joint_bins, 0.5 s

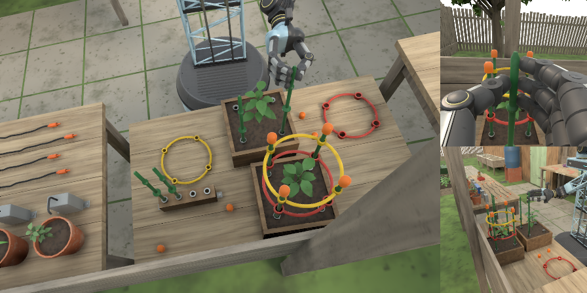R joints -79 88 -46 123 -128 60 -45, 715 228 468, 100 -1 0, -1 -100 1, 6, tips 0 -15 176, 30 14 178, 0 14 178, -30 14 178. Torso joints 752. Base. Camera 1237 57 1158, -43 -6 -90, 8 99 -11

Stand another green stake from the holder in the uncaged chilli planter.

129 131 130 125 130 129 128 0 128 128 129 128 128 128 128 127 128 128 128 128 128 128 128 128
